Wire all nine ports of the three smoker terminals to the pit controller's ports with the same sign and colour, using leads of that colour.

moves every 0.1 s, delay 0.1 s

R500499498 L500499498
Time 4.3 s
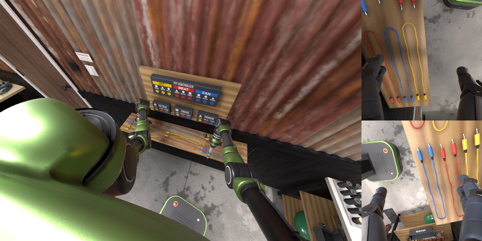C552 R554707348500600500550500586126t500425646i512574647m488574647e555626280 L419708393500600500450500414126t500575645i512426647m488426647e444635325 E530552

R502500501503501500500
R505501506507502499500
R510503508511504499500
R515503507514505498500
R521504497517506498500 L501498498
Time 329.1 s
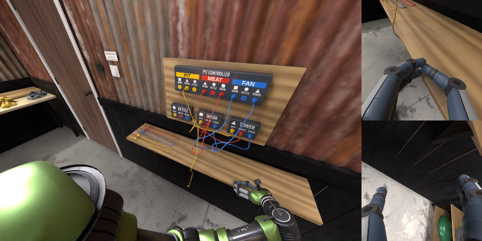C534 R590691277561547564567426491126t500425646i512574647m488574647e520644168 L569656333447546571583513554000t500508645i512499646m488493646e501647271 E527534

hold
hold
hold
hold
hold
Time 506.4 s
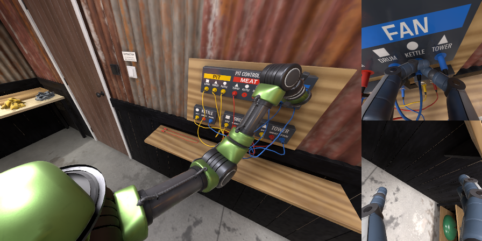C534 R590691277561547564567426491126t500425646i512574647m488574647e520644168 L607554369546554570574520436000t500505643i512505641m488486648e527591314 E527534

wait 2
Lt500476484i500510493m500527486
L496498498t500490495i500504498m500511496
L496498497t500501500i500499500m500499500
L495497495t500502500i500498500m500498500
L491493488t500502499i500497500m500497499
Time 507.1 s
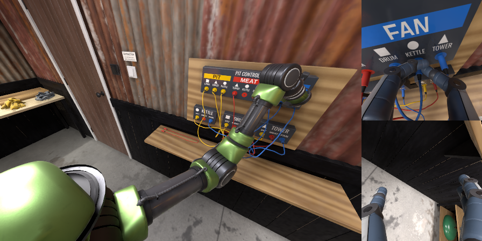C534 R590691276561547564567426491126t500425646i512574647m488574647e520644167 L607554369546554570574520436000t500508644i512504641m488485648e527591313 E527534

L485488480t500502499i500496500m500497499
L477484471t500505500i500488503m500497499
L468483469499498498500t500506502i500485505m500500499
L455487480497495494500t500506502i500486505m500502499
L442492494496492490500i500491504
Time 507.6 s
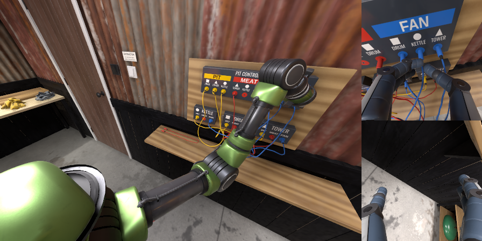C534 R590691277561547564567426491126t500425646i512574647m488574647e520644168 L597549359546554571576518438011t500514644i512490644m488482647e528594312 E527534

L433497507495490487500i500495502m500502500
L429499513494490486500t500501501i500497501
L429500514494489486500
L429500514494489486500t500501500
L429500513494489485500
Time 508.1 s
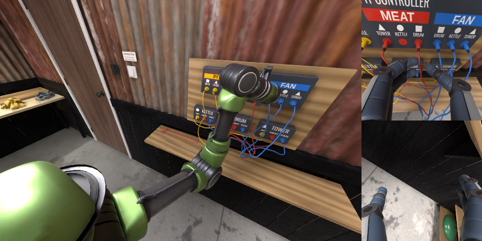C534 R590691277561547564567426491126t500425646i512574647m488574647e520644167 L568548363546550574586497449015t500516646i512485646m488484647e516605320 E527534

L429500513494489485500
L429500514494490485500
L430499514494490486500
L430499514494490485500
L431499513494490485500
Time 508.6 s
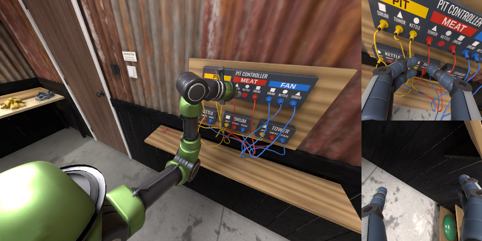C534 R590691277561547564567426491126t500425646i512574647m488574647e520644167 L538548369545547576589473464015t500517645i512485646m488484647e497612332 E527534

L431500512494490485500
L431500512495490485500
L431500513495490485500
L431500513495490485500
L431501514494490486500
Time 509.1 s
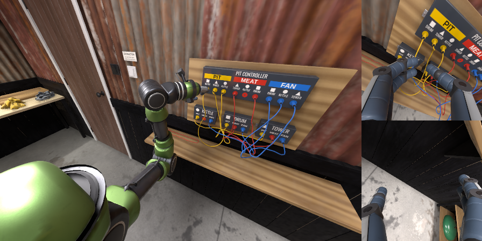C534 R590691277561547564567426491126t500425646i512574647m488574647e520644167 L509548375544543579584450480015t500517645i512485646m488484647e470619340 E527534

L433504515494489487500
L438514519494488491500
L446524524494486496500
L459537529493485503500
L473547531493485510500
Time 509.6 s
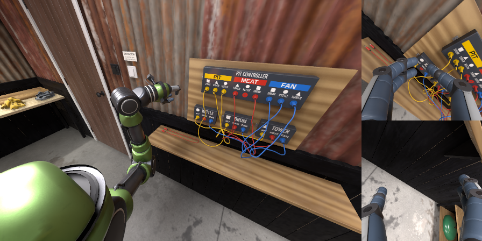C534 R590691277561547564566426491126t500425646i512574647m488574647e521644168 L483555385534546582580440500015t500517645i512485646m488484647e450626336 E527534

L485553532493485515500
L492556532493485517500
L494556532493485518500
L495556531493485518500
L495556531493486518500
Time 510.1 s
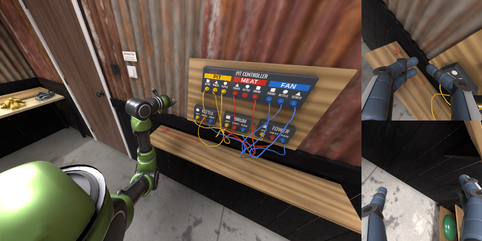C534 R590691277561547564566426491126t500425646i512574647m488574647e521644167 L477580400504559581589461524015t500517645i512485646m488484647e458636327 E527534

L496557532493485518500
L496557532493485518500
L496557532493485518500
L495557533493485517500
L495558533493485517500
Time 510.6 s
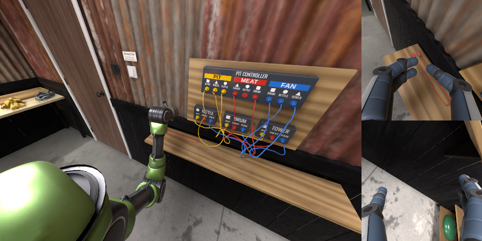C534 R590691277561547564566426491126t500425646i512574647m488574647e521644168 L474605414470564571588489547015t500517645i512485646m488484647e465642318 E527534

L495557533493485517500
L495557533493485517500
L496557534494485517500
L496557534494485516500
L496555532494485515500
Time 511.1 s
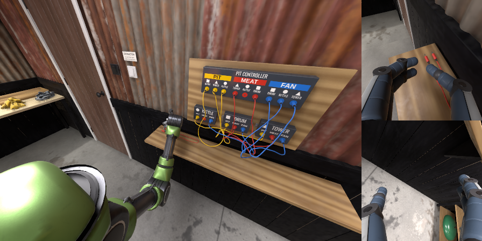C534 R590691277561547564566426491126t500425646i512574647m488574647e521644167 L471630428440559554574516565015t500517645i512485646m488484647e470641318 E527534

L496550530495486514500
L497541525496489512500
L498531519497492509500
L498517511
L499507504
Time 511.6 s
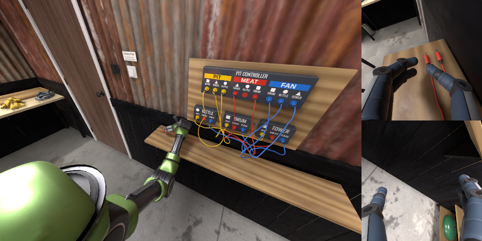C534 R590691276561547564567426491126t500425646i512574647m488574647e520644167 L469647438423551539559532574015t500517645i512485646m488484647e474635324 E527534

hold
L500499499500500500500
hold
hold
L495503504
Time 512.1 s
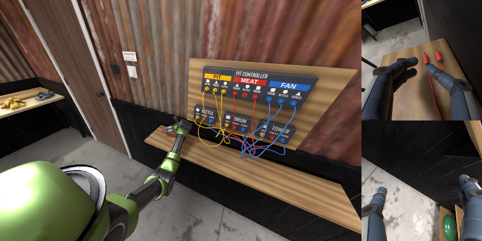C534 R590691276561547564566426491126t500425646i512574647m488574647e520644167 L469648438423551539559533574015t500517645i512485646m488484647e474635325 E527534

L488507510500499499500t500495499i500504499m500504499
L481512515t500498500i500501500m500502500
L479514518t500493497i500506498m500506498
L482515515t500501501i500499501m500500501
L488515510
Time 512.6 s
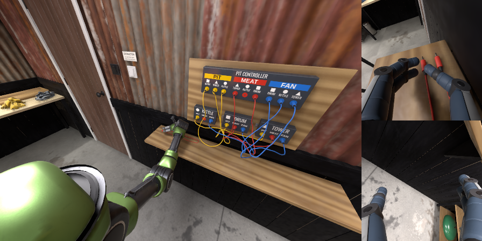C534 R590691276561547564566426491126t500425646i512574647m488574647e520644167 L463653444423551538558532575007t500512644i512488646m488488646e471632328 E527534

L494511504m500498501
L498506499500500500500i500499500m500499500
L497502492500498500500
L495500483500495500500
L491500473501492501500
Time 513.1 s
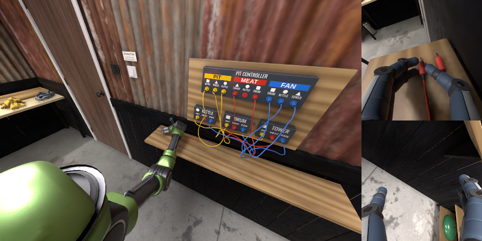C534 R590691276561547564566426491126t500425646i512574647m488574647e520644167 L461656444422551536557532576011t500515646i512486647m488486647e471633327 E527534

L489500464501490501500t500501500
L488500456500488501500
L489500451500487501500
L492500450500487501500
L496500450501487501500
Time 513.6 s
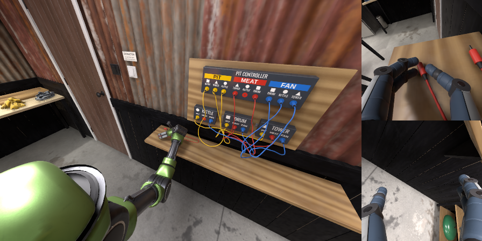C534 R590691276561547564566426491126t500425646i512574647m488574647e520644167 L456656428417550525545532583012t500515645i512486647m488486647e470640320 E527534

L499500452501487501500
L501500455501488501500
L500500464503491501500
L500501474506494500500
L499501485508497500500
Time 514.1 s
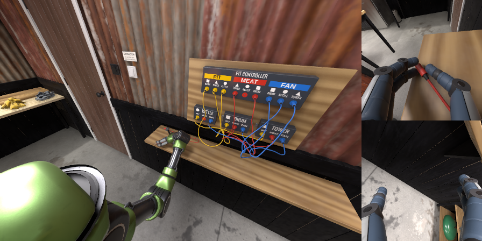C534 R590691277561547564567426491126t500425646i512574647m488574647e520644168 L456656409414549513531530590012t500515645i512486647m488486647e469647309 E527534

L499501492510498500500
L499501495510499500500
L499501496511500499500
L499501496509500499500
L499501497508501500500t500499500
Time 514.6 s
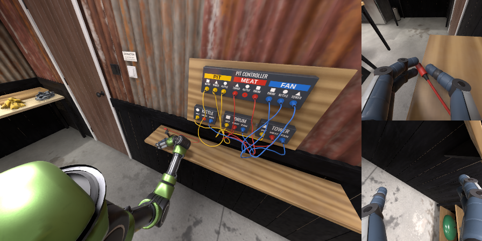C534 R590691277561547564567426491126t500425646i512574647m488574647e520644168 L456657406414547519529515595013t500516646i512486647m488486647e468651302 E527534

hold
hold
L500499499501500500500
hold
hold
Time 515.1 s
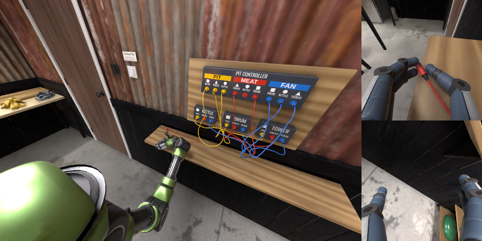C534 R590691277561547564567426491126t500425646i512574647m488574647e521644168 L455657406414546522529511595012t500515646i512486647m488486647e467652300 E527534

hold
hold
hold
L501499499
hold
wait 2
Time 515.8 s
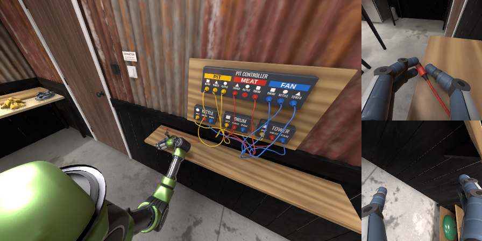C534 R590691277561547564566426491126t500425646i512574647m488574647e521644168 L456657406414546522529510595012t500515646i512486647m488486647e467652300 E527534

Lt500496500i500504500m500504500
Lt500495500i500505500m500505500
Lt500495500m500505500
Lt500501500i500505500m500500499
Li500505500
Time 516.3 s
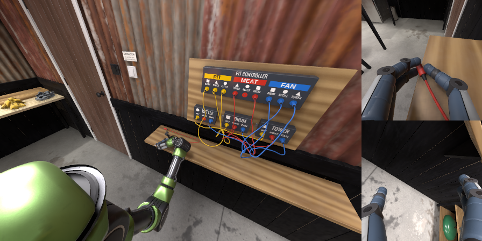C534 R590691277561547564567426491126t500425646i512574647m488574647e521644168 L456657406414546522529510595006t500512646i512490647m488487648e467652300 E527534

Li500505500
Lt500486494i500507496m500511496
Lt500475488i500514492m500520492
Lt500469481i500519488m500526487
Lt500475485i500515491m500529486
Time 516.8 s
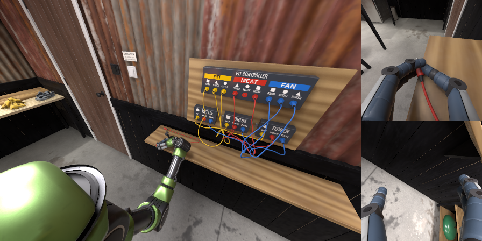C534 R590691277561547564566426491126t500425646i512574647m488574647e521644168 L456657406414546522529510595000t500506643i512500643m488486647e467652300 E527534

Lt500478487m500531484
Lt500480488m500532483
hold
hold
L499486498500500499500
L499472496500501498500
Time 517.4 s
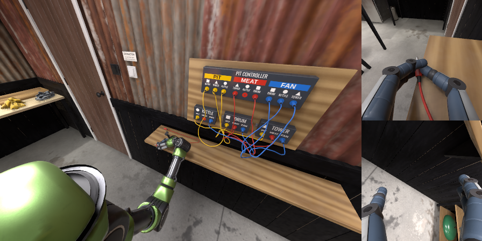C534 R590691277561547564566426491126t500425646i512574647m488574647e521644168 L456657406414546522529510595000t500505642i512501642m488486648e467652300 E527534

L499461493502506494500
L499459489503511490500t500480489m500532482
L499464486505515486500
L500468485505516485500
L500474486506516484500
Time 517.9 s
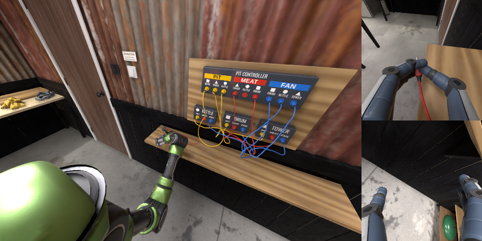C534 R590691277561547564566426491126t500425646i512574647m488574647e520644168 L456642403424555534542502591000t500505642i512501642m488486648e464654297 E527534

L500475487505517484500
L499476487505517484500
L500476486505517484500t500481490i500512493
L500475486506517484500m500533481
L500475486506517484500
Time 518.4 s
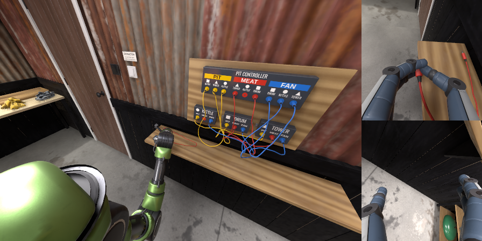C534 R590691277561547564567426491126t500425646i512574647m488574647e521644168 L457633398447567553560485579000t500505643i512501642m488486648e460656293 E527534

L499476486506518484500
L500476487505518484500
L500476487505518484500
L500476487505517484500
L502477486505517483500
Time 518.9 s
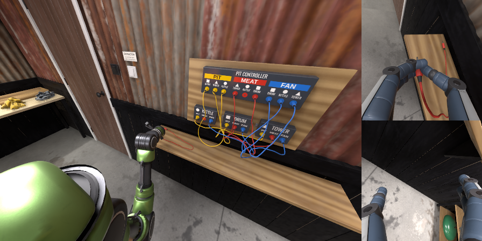C534 R590691277561547564566426491126t500425646i512574647m488574647e521644168 L457622393483570569573461557000t500506643i512501642m488486647e452657291 E527534

L505479486506517483500
L509480485507517483500
L513481484507516483500t500481490m500533480
L519482483508515482500
L524484482508513481500
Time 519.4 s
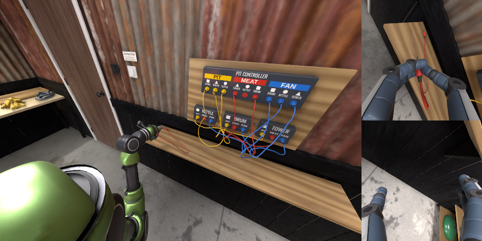C534 R590691277561547564566426491126t500425646i512574647m488574647e521644168 L461614388515564575572441536000t500506643i512501642m488487647e448658289 E527534

L530486481509512481500
L533488480510512481500
L536489479510512480500
L537489479510511480500
L538489480510511480500t500482491m500534479
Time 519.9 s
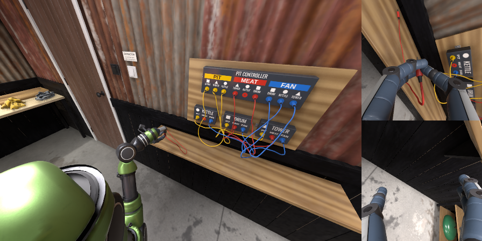C534 R590691277561547564566426491126t500425646i512574647m488574647e521644168 L475607379547543577555417512000t500506643i512502642m488487647e450660274 E527534

L538490480510511480500
L538490480510511480500
L537490480510511480500t500484492i500510494m500532481
L537490481510511481500t500489496i500506497m500528484
L538490484509512481500t500494498i500501499m500523488
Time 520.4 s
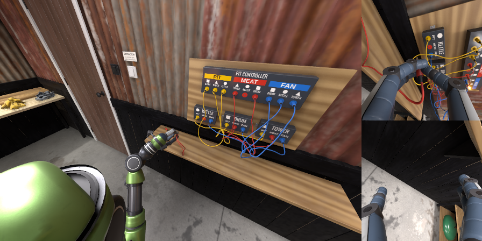C534 R590691277561547564566426491126t500425646i512574647m488574647e521644168 L491602371566518573532405494000t500506644i512502642m488487647e452661263 E527534

L540491497508512482500t500495498i500499500m500520490
L541493513505512484500t500493497i500500499
L537495531502510489500t500491497
L533497543499509494500
L529498549498507497500t500489496i500502500
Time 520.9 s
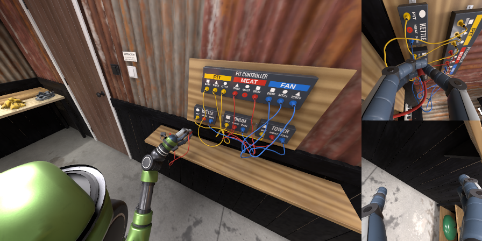C534 R590691277561547564566426491126t500425646i512574647m488574647e521644168 L509599374580492560504402482000t500509645i512501642m488488646e454661271 E527534

L527499551497507497500t500487495i500504499m500521490
L526499550497507498500t500484492i500506497m500523488
L525500550497507498500t500482491i500508496m500525487
L525504546497506499500t500479489i500509495m500527485
L523509541497504499500t500477487i500510494m500530483
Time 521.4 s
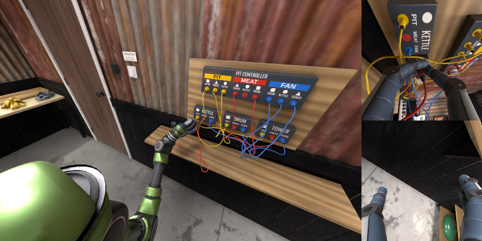C534 R590691277561547564566426491126t500425646i512574647m488574647e521644168 L521599396586491551499401486000t500509645i512503642m488488646e459655295 E527534

L519516528498503499500t500476486i500511493
L513519517t500472482m500526488
L508515507500500500500
L504508502
hold
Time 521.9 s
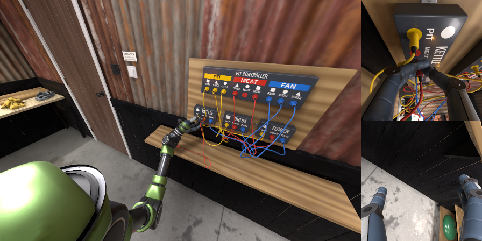C534 R590691277561547564566426491126t500425646i512574647m488574647e521644168 L528604406587492548497401488000t500506643i512504641m488486648e461653301 E527534

hold
hold
hold
hold
hold
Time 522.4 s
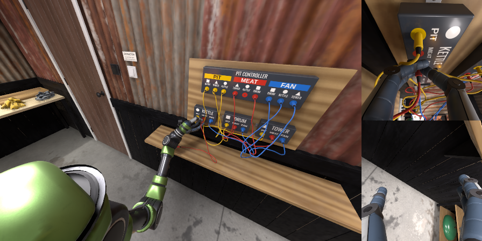C534 R590691277561547564567426491126t500425646i512574647m488574647e521644168 L528605406587492549498401488000t500505643i512503641m488486648e461653301 E527534

hold
hold
hold
hold
hold
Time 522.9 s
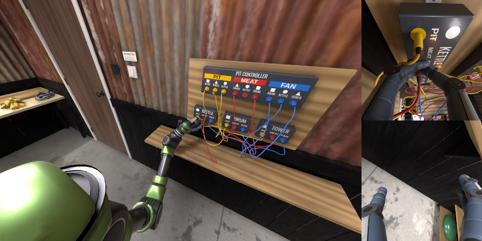C534 R590691277561547564566426491126t500425646i512574647m488574647e521644168 L528605406587492549498401488000t500505643i512503641m488486648e461653301 E527534

hold
L499499500501501499500
L499498501501503499500
L499498502501504499500
L499498503501504499500
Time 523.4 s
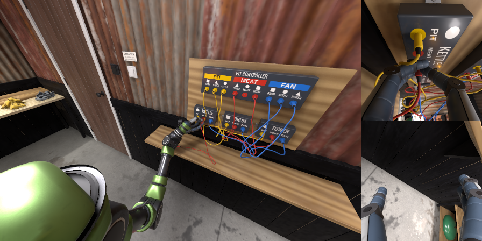C534 R590691277561547564567426491126t500425646i512574647m488574647e521644168 L528605406587491548497401487000t500505643i512503641m488486648e461653301 E527534

L500498503501503500500
L501498503
L502499503
L502499503
L502499503
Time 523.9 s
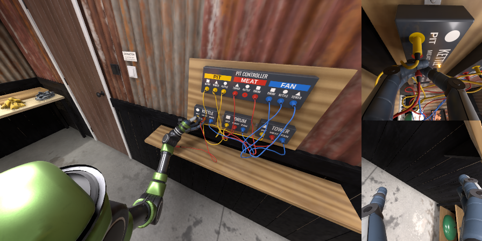C534 R590691277561547564566426491126t500425646i512574647m488574647e521644168 L528605408589491544496401487000t500504643i512503641m488485648e461651304 E527534

L502499503
hold
L501499501
hold
hold
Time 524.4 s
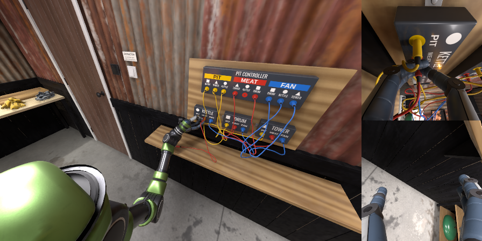C534 R590691277561547564567426491126t500425646i512574647m488574647e521644168 L529605409589491544496401487000t500504643i512503641m488485648e462651305 E527534

hold
hold
L501499501t500474483i500513493m500531484
L502499503t500473481i500514492m500533483
L504499505i500514491m500533482
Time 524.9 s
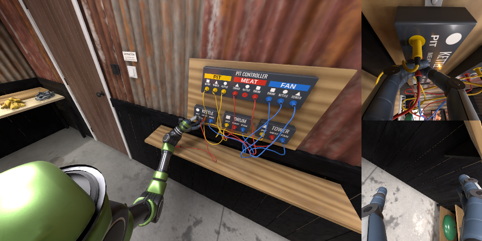C534 R590691277561547564566426491126t500425646i512574647m488574647e521644168 L529605409589491544496401487000t500504643i512503641m488485648e462651305 E527534

L505499506t500473480
L505499505
L504499505
L504499505
hold
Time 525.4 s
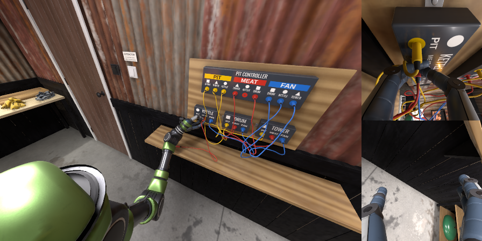C534 R590691277561547564566426491126t500425646i512574647m488574647e521645168 L531605411589491544496401487000t500503641i512504640m488485648e463650308 E527534

hold
L502499504
L503499504
hold
Lt500475483m500534482
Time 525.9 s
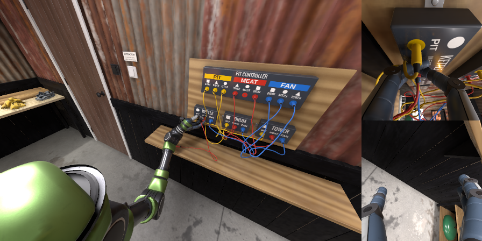C534 R590691277561547564566426491126t500425646i512574647m488574647e521645168 L531604411589491544496401487000t500502641i512504640m488485648e463649308 E527534

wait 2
L500500500
L499500499
L498500498
L497500497
hold
L498500497
